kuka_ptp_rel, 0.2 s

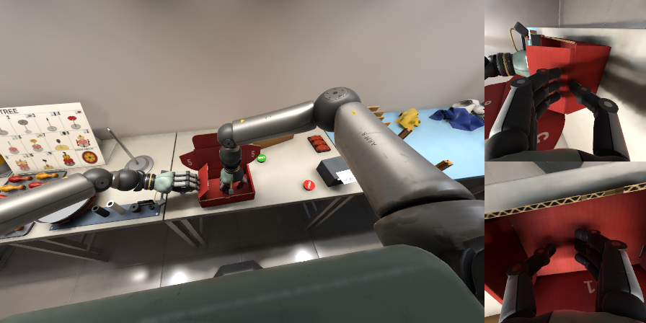R joints 89 11 -113 91 -66 -1 83, 492 -23 21, 0 1 -100, 6 100 1, 29, tips 0 -24 145, 23 24 147, 0 23 146, -23 23 147. L joints 64 62 -95 100 -24 35 44, 482 131 90, 2 -90 -44, -1 44 -90, 14, tips 0 16 144, 23 -15 146, 0 -16 147, -23 -14 146. Torso joints 747. Base. Head -9 52. Camera 126 -8 667, 61 -9 -78, -15 -99 0

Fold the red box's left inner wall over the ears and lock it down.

R: GRIP(36.9)
L: GRIP(16.2)
L: SET_index({index_x 0.0, index_y 1.1, index_z 0.6})
